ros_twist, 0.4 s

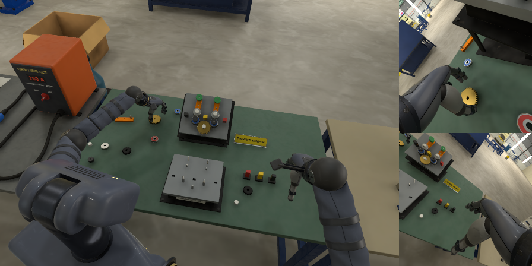R 503 -301 300, 0 0 -100, 94 34 0, 96, tips 15 -12 123, 21 106 124, 4 106 125, -13 107 122, -28 104 102. L 691 384 45, 1 0 -100, -99 12 -1, 69, tips 15 -5 125, 23 -89 125, 6 -89 125, -10 -40 66, -21 -39 60. Base. Camera 8 -259 938, 58 33 -74, 53 -85 4

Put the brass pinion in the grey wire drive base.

right_twist: {linear: {x: 0.000, y: 0.000, z: 0.000}, angular: {x: 0.00, y: 0.00, z: 0.00}}
right_gripper: {position: 0.096}
right_thumb: {thumb_x: 0.000, thumb_y: 0.000, thumb_z: 0.000}
right_index: {index_x: 0.000, index_y: 0.000, index_z: 0.000}
right_middle: {middle_x: 0.000, middle_y: 0.000, middle_z: 0.000}
right_ring: {ring_x: 0.000, ring_y: 0.000, ring_z: 0.000}
right_little: {little_x: 0.000, little_y: 0.000, little_z: 0.000}
left_twist: {linear: {x: -0.004, y: 0.046, z: 0.001}, angular: {x: 0.00, y: 0.00, z: 0.00}}
left_gripper: {position: 0.070}
left_thumb: {thumb_x: 0.000, thumb_y: 0.000, thumb_z: 0.000}
left_index: {index_x: 0.000, index_y: 0.000, index_z: 0.000}
left_middle: {middle_x: 0.000, middle_y: 0.000, middle_z: 0.000}
left_ring: {ring_x: 0.000, ring_y: 0.000, ring_z: 0.000}
left_little: {little_x: 0.000, little_y: 0.000, little_z: 0.000}
cmd_vel: {linear: {x: 0.000, y: 0.000}, angular: {z: 0.000}}
